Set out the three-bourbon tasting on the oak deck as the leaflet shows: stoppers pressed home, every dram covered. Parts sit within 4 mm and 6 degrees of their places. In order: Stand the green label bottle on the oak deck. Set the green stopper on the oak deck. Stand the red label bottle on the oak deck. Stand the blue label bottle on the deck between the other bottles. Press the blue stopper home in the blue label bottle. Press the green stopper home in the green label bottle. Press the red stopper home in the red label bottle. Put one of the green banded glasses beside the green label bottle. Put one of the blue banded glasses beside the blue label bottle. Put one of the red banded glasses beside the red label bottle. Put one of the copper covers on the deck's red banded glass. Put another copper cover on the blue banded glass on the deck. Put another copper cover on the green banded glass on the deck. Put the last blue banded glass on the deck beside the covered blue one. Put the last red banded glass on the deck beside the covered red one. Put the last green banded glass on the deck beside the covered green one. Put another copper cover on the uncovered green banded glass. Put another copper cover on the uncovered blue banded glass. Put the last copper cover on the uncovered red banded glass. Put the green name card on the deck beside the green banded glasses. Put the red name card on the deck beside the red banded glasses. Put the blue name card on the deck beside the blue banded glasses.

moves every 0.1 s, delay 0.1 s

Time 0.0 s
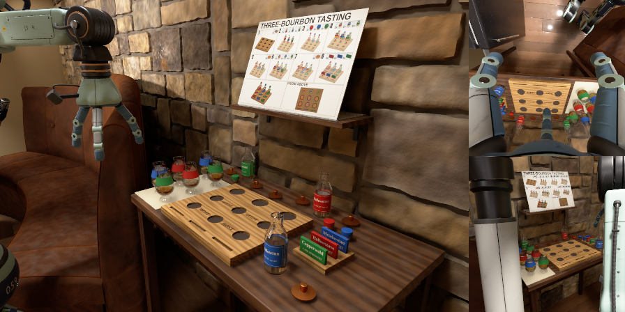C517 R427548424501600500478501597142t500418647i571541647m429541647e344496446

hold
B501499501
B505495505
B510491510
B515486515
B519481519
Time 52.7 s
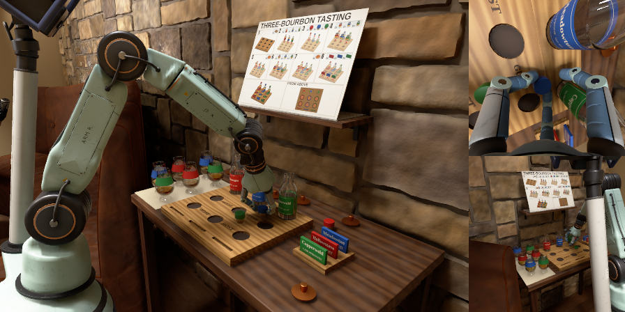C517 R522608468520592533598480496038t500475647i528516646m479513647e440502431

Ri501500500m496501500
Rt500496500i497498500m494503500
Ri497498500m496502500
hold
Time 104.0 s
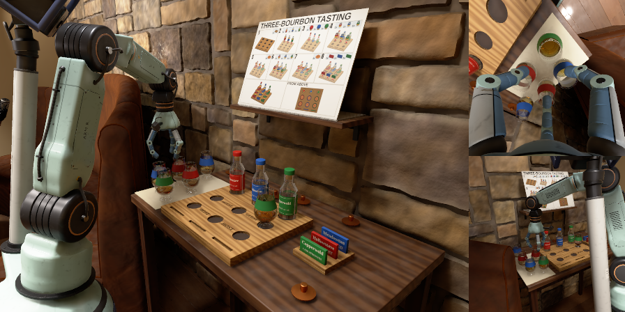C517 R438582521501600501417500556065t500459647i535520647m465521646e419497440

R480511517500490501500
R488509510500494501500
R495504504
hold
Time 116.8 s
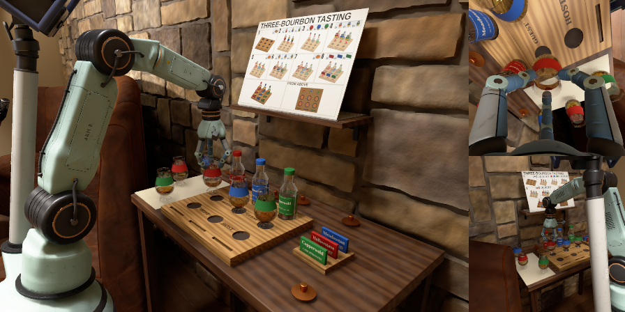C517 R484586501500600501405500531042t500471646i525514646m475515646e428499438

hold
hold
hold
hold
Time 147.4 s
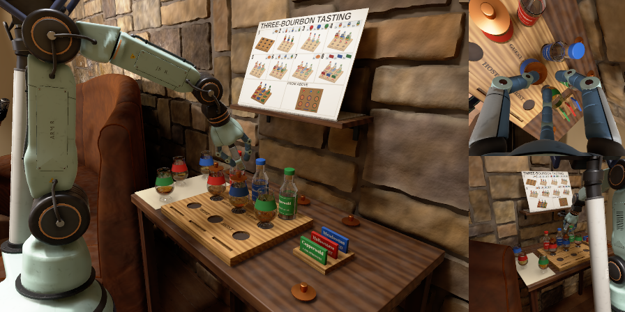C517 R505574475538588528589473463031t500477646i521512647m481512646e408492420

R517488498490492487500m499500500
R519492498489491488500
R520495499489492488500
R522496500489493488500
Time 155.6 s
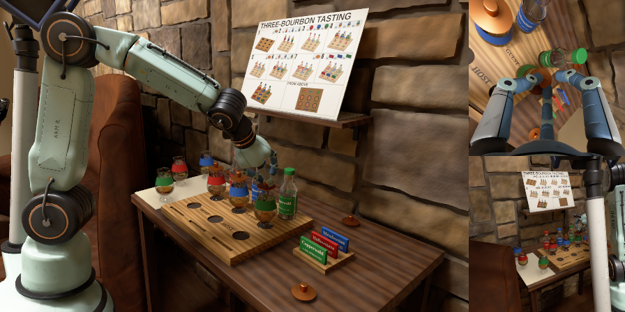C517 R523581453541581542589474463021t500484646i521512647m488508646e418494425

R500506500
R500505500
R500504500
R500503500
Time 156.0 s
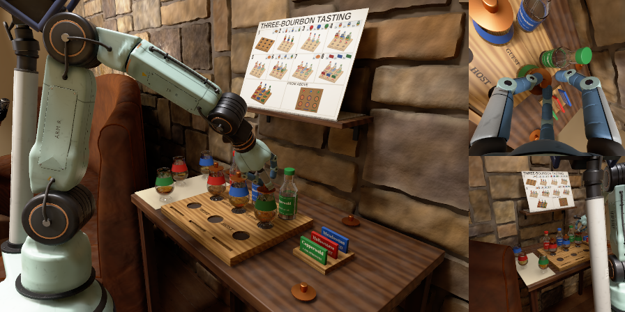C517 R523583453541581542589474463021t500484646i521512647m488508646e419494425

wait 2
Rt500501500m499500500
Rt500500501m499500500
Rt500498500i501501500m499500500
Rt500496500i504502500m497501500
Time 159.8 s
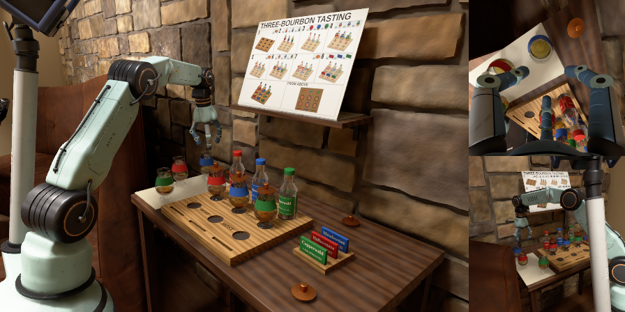C517 R472583556509599509593495464066t500459646i535520647m464520647e433520473

R495511514500500499500
hold
R500501501
hold
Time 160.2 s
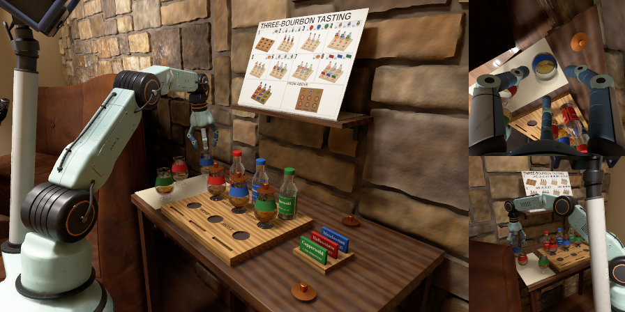C517 R470586562510599508593494464066t500459646i535520647m464520647e433523476

R500500500
R500501500t500504500i495497500m505498500
R500506500500499500500
R500512500t500504501i495497500m505498500
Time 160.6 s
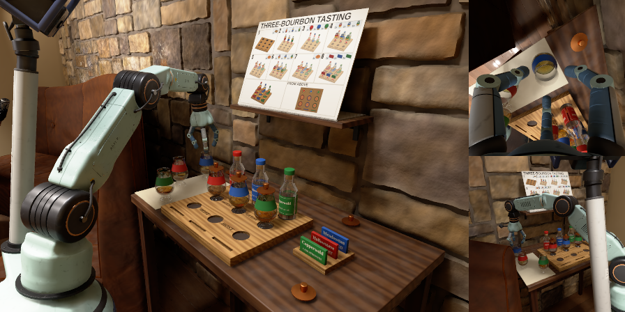C517 R470587562510599508593494464062t500461646i533519647m466520647e433523476

R501517500t500504501i495497500m505497500
R501517500t500505500i495497500m504497500
R501513500t500506500i495497500m504497500
R501509500t500506500i495497500m505497500
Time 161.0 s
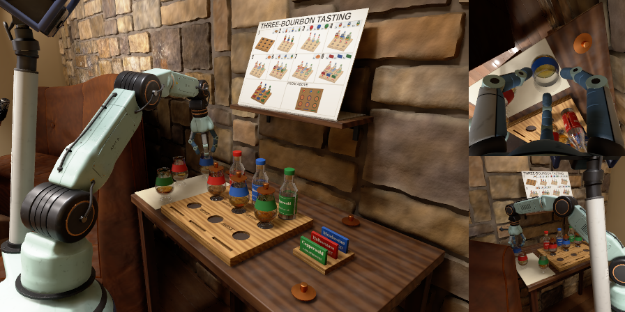C517 R470594562510599508593494465049t500467647i528516647m471517647e433524476

R500504500t500506500i499500500m505497500
Rt500501500m505497500
R500501500t500504499i494497498m504498499
Rt500507497i488493495m508495496
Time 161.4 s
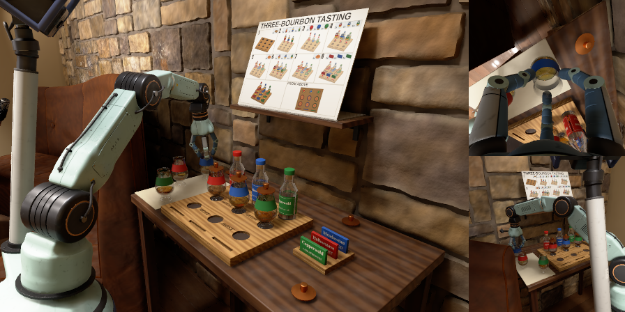C517 R471595562510599508593494465044t500470647i527516647m474515647e434524476

Rt500512496i484491494m512493495
Rt500511496m512493495
hold
Ri486491495
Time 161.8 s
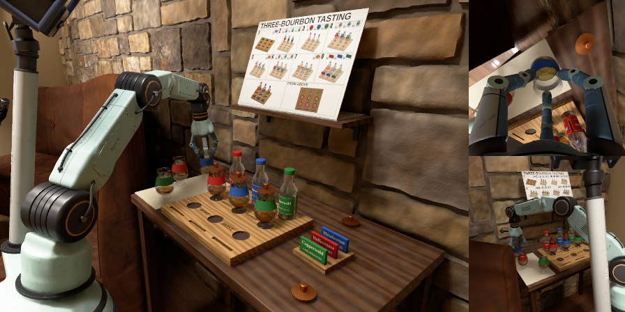C517 R471595562510599508593494465042t500471647i525515647m475514646e434524476

R500498500i487491495
R500491499
R499482494
R497470483
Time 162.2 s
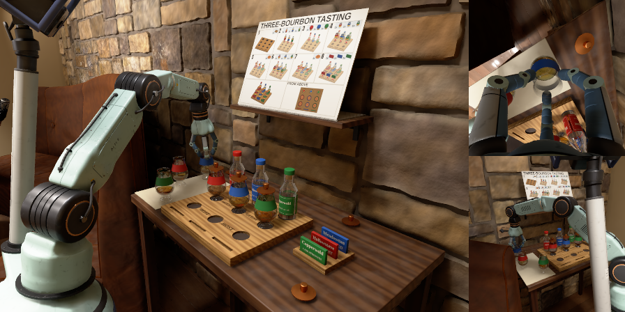C517 R471593562510599508593494465042t500471647i525515647m475514646e433523475

R495462473
R494462463
R494466457
R494470454
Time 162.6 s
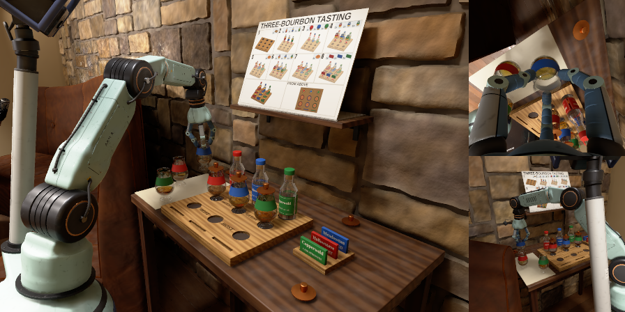C517 R468578548510599509593494464042t500471647i525515647m475514646e429509460

R494474453499500501500
R495478451
R497481448
R498485447499500501500
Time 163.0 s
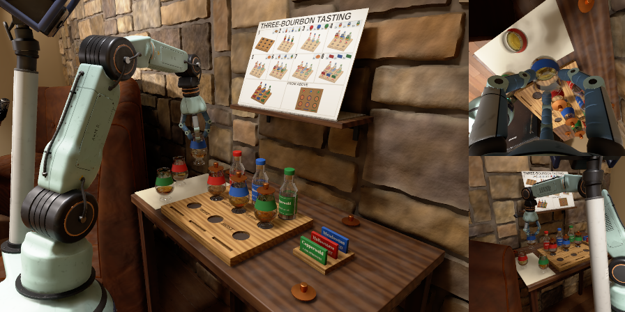C517 R466568527510599509593494465042t500471647i525515647m475514646e423498441

R500489446m513494495
R503494446
R505498445
R508503447
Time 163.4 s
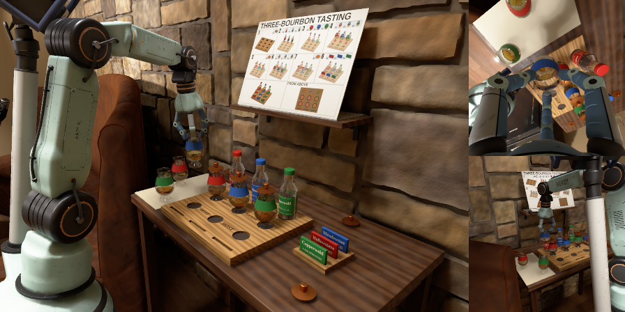C517 R466564503509599509593495465042t500471647i525515647m475515646e415493423

R512509447498500501500
R515514450
R519519453
R523525457
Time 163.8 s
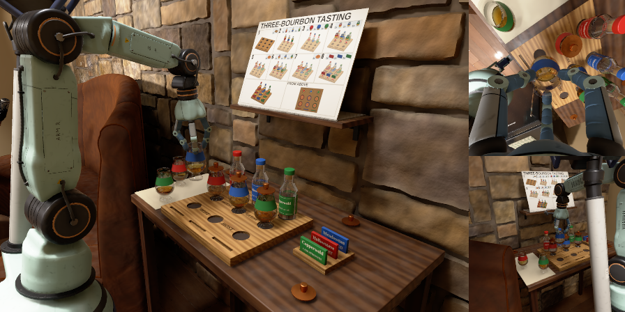C517 R472569481508599508594495465042t500471647i525514647m475515646e406492415

R525529463
R525531469
R524531475
R517525484
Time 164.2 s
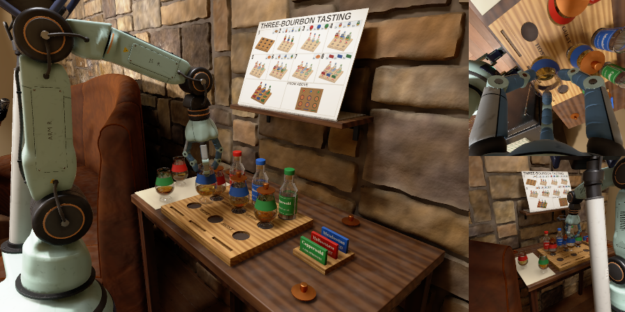C517 R482582465507599507594496465042t500471647i525514647m475515646e407492420

R509517493
R503507498
R501502499
hold
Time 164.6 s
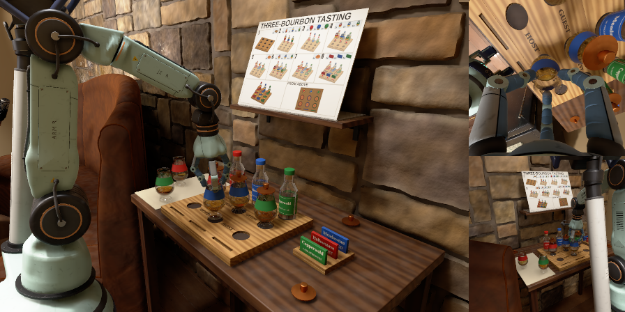C517 R486588462508599507594495465042t500471647i525514647m475515646e410492421

hold
hold
R500500501500500499500
R500501501500500498500
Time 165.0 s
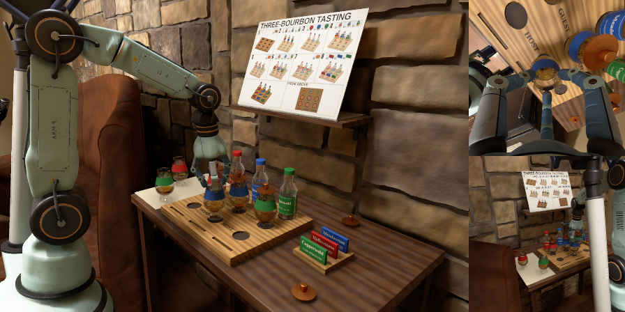C517 R486588462508599507593495465042t500471647i525514647m475515646e410492421

R500503500
R500505500
R500505500
R500505500
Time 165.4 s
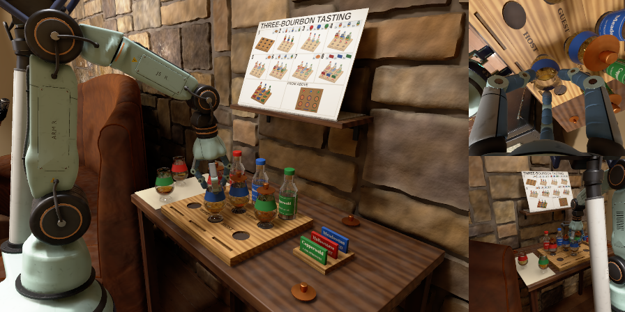C517 R486590462510599507593493465042t500471647i525514647m475515646e410492421

R500505500501500500500
R500505500
hold
R500500500
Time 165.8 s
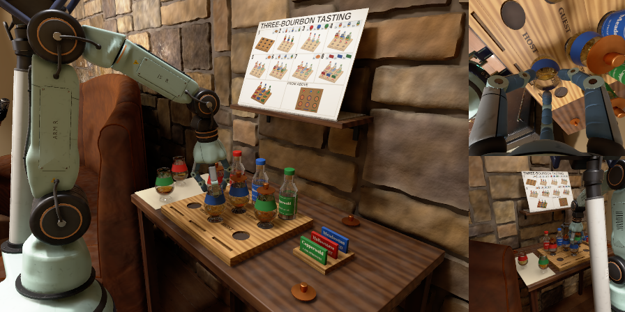C517 R486592462510599508593494465042t500471647i525514647m475515646e410492422

hold
R500500500
hold
hold
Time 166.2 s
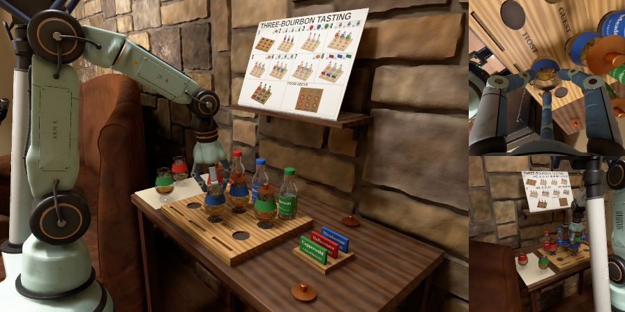C517 R486592462510599508593494465042t500471647i525514647m475515646e410492422

hold
Rt500509497i487492495m512494495
Rt500505499i494496498m506497498
Rt500499500i501500500m499500500
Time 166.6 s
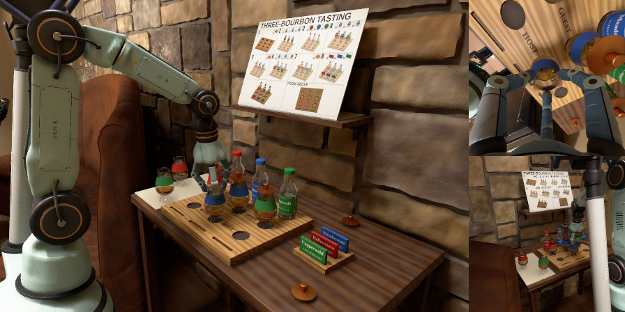C517 R486592462510599508593494465042t500471647i525514647m475515646e410492422

Rt500498500i502501500m498501500
Rt500496500i504502500m496502500
Rt500489500i509505500m490506500
Rm491505500
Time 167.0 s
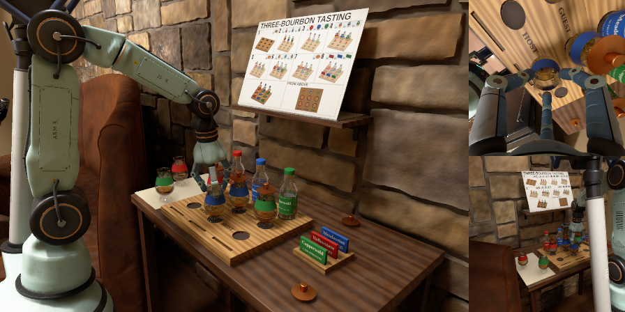C517 R486592462510599508593494465049t500468647i528516647m472516646e410492422

Rm494503500
Rt500498500i502501500
hold
hold
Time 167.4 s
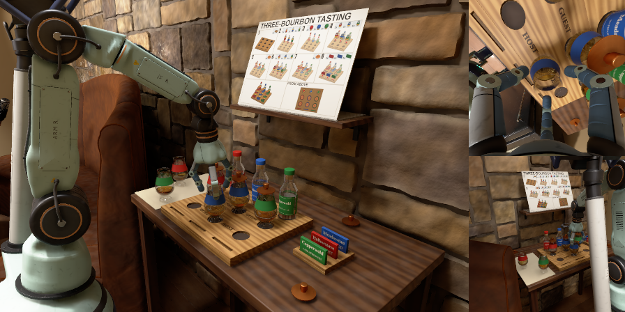C517 R486592462510599508593494465065t500459647i535520647m465520647e410492422

R500496500
R500489500
R498479501499500500500
R497469504497501500500
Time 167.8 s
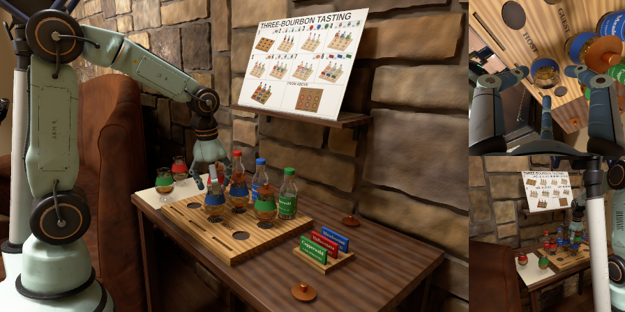C517 R486588462510599507593493465065t500459647i535520647m465520647e408492420

R493469515497502501500
R488477528496502501500
R484487538496502501500
R481495545496503501500
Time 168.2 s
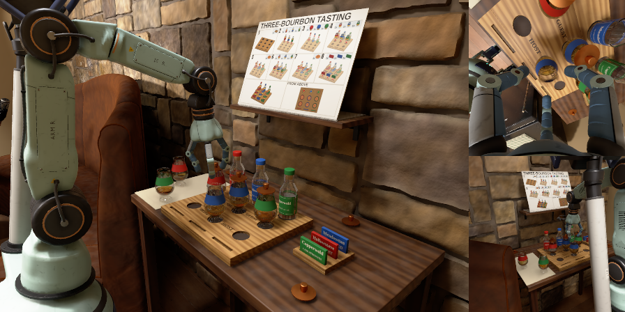C517 R482576471509600502592492463065t500459647i535520647m465520647e410492420

R479500547497503501500
R479503547498503502500
R479504546499503502500
R479505546500503502500
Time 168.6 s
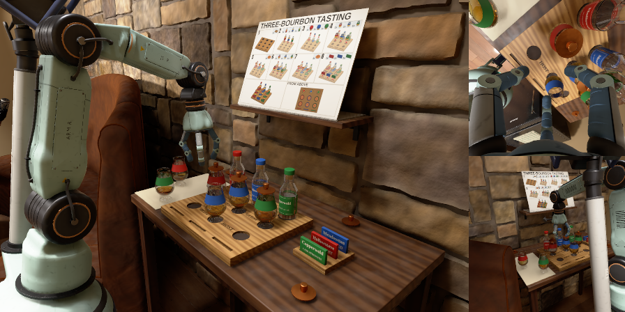C517 R472576491508600496591492459065t500459647i535520647m465520647e418494428

R478506545501503502500
R477507546502503503500
R478507546502502503500
R478507545502502502500
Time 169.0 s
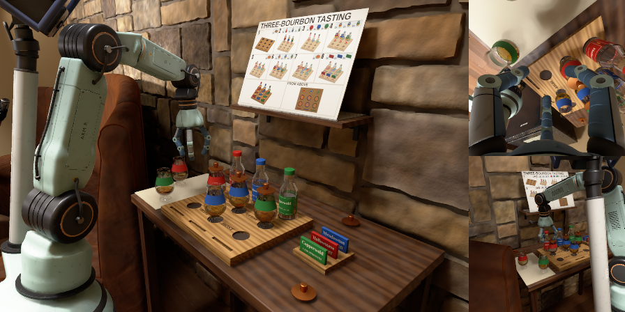C517 R463579512505600497589494455065t500459647i535520647m465520647e423498440

R477508545503503502500
R477509545503503502500
R478510542502502502500
R478511541502501502500
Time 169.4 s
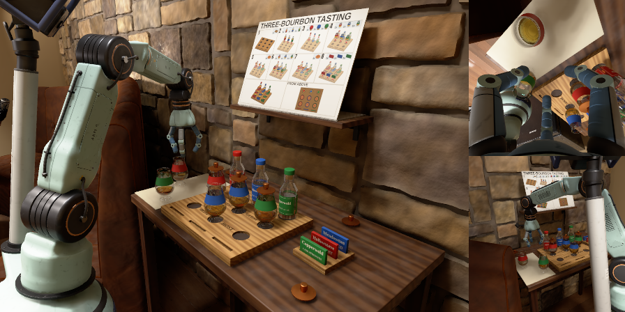C517 R453582531502600499587498451065t500459647i535520647m465520647e425504453

R483510532
R490509519501501501500
R495506509
R498503504
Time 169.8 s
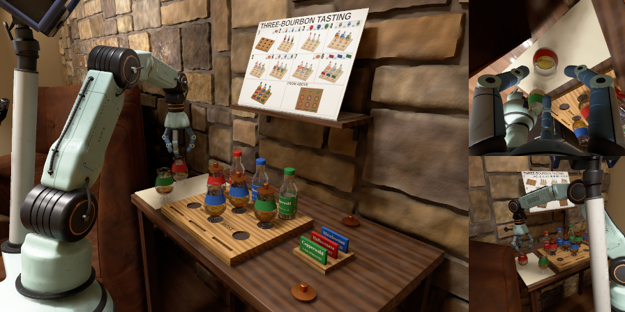C517 R446586543500600500587500450065t500459647i535520647m465520647e425508461

hold
hold
Rt500502500i498499500m501499500
R501505499t500506500i495498500m504498500
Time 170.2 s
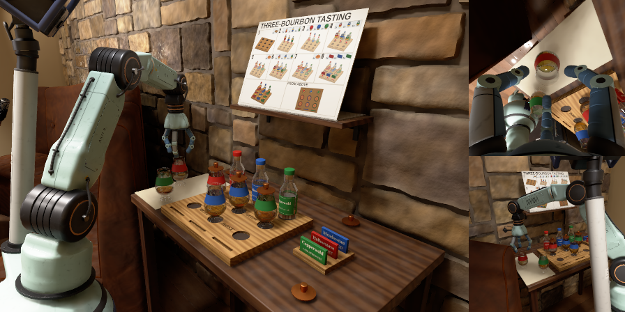C517 R446587544500600500587500450065t500459647i535520647m465520647e425508461

R501511499501500500500i495497500
R500516499t500506500i495497500m504498500
R500517499t500506500i495497500m504497500
R500514500t500506500i495497500m504497500
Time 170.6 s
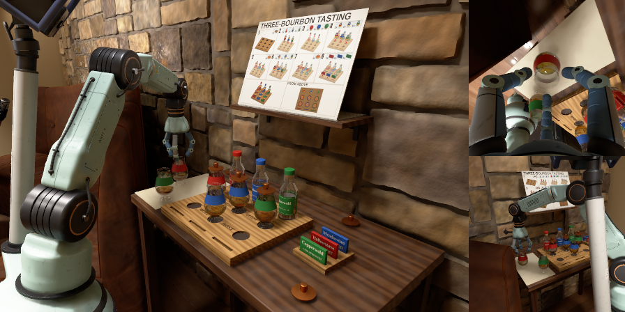C517 R446592544500600501587500450054t500466647i530517647m469518647e425509462

R500510500t500506500i495497500m504497500
R500505500t500503500i495497500m504498500
Rt500500499i499500500m504498500
Rt500503499i497499499m501500500
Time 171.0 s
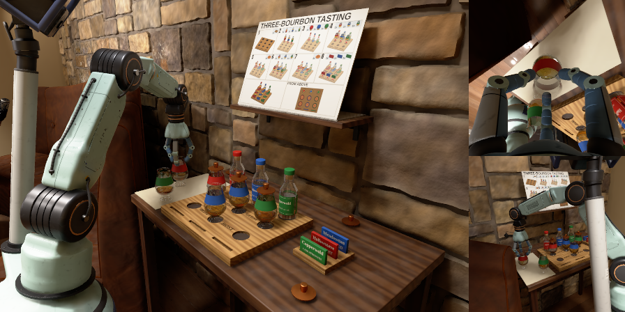C517 R446595544500600501587500450044t500471647i526515647m473515647e425509462

Rt500507498i493496497m506497498
Rt500511497i488493495m510495496
Rt500512496i486492494m513493495
hold
